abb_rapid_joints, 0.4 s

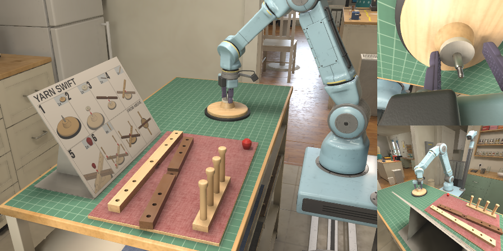R joints 10 20 -7 114 -11 53 -69, 479 -114 63, 1 -1 -100, 60 -80 1, 55. Torso joints 454. Base. Camera 152 1213 551, 32 -86 -40, -94 -34 -2
MoveAbsJ [9.6,20.0,-6.9,114.5,-11.0,52.8,-68.7], vmax, fine, tool0;
g_MoveTo 54.6;
Set_torso [454.1];
Set_base [0.0,0.0,0.0];

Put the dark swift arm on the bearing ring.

MoveAbsJ [9.0,16.9,-7.0,112.8,-13.3,58.4,-69.5], vmax, fine, tool0;
Set_base [0.0,0.1,0.0];
